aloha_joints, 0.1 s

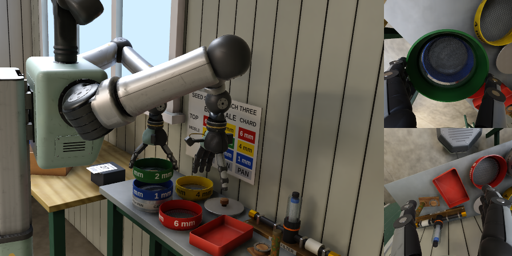R joints 124 35 -118 120 -70 19 82, 457 -165 240, 0 0 -100, 0 100 0, 126, tips 0 -75 145, 23 74 147, 0 74 147, -23 74 147. L joints 110 42 -115 130 -72 4 -34, 400 185 157, 0 1 -100, 87 -50 -1, 126, tips 0 82 141, 23 -82 142, 0 -84 141, -23 -80 143. Torso joints 780. Base. Camera -156 -1244 720, 43 87 -26, 90 -43 6
[1.916, 0.730, -2.014, 2.276, -1.256, 0.063, -0.591, 1.00, 0.000, 0.082, 0.141, 0.023, -0.082, 0.142, 0.000, -0.084, 0.141, -0.023, -0.080, 0.143, 2.156, 0.613, -2.057, 2.099, -1.224, 0.340, 1.430, 1.00, 0.000, -0.075, 0.145, 0.023, 0.074, 0.147, 0.000, 0.074, 0.147, -0.023, 0.074, 0.147, 0.780, 0.000, 0.000, 0.000]

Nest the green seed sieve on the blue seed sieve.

[1.907, 0.716, -2.008, 2.271, -1.251, 0.059, -0.578, 1.00, 0.000, 0.065, 0.148, 0.023, -0.071, 0.146, 0.000, -0.073, 0.146, -0.023, -0.074, 0.145, 2.156, 0.613, -2.056, 2.100, -1.223, 0.340, 1.431, 1.00, 0.000, -0.075, 0.145, 0.023, 0.074, 0.147, 0.000, 0.074, 0.147, -0.023, 0.074, 0.147, 0.780, 0.000, 0.000, 0.000]
